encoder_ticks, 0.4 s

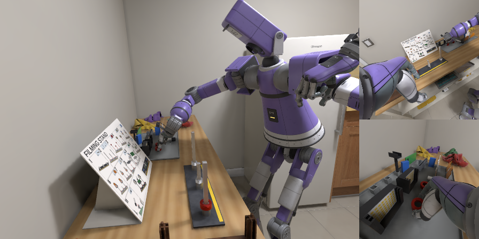R joints 81 57 -85 95 -147 94 -15, 498 -420 833, 41 -15 -90, -34 -94 0, 20, tips 15 22 124, 15 70 125, 6 44 63, -10 42 57. L joints 17 65 60 135 117 -105 19, 259 294 1163, -13 -22 -97, -86 50 0, 29, tips 15 -16 124, 15 -78 125, 7 -43 74, -10 -40 66. Torso joints 452. Base. Camera 858 626 1283, -43 -87 -25, -89 46 -6
2964,2700,1082,3127,371,3120,1878,20,15,22,124,15,70,125,6,44,63,-10,42,57,2246,2792,2728,3584,3379,857,2260,29,15,-16,124,15,-78,125,7,-43,74,-10,-40,66,452,0,0,2048

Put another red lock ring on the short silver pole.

3023,2743,1116,3209,412,3200,1837,5,17,43,119,18,49,119,6,44,63,-10,42,57,2246,2792,2728,3583,3379,857,2260,29,14,-15,124,15,-78,125,7,-43,74,-10,-40,65,452,0,0,2048
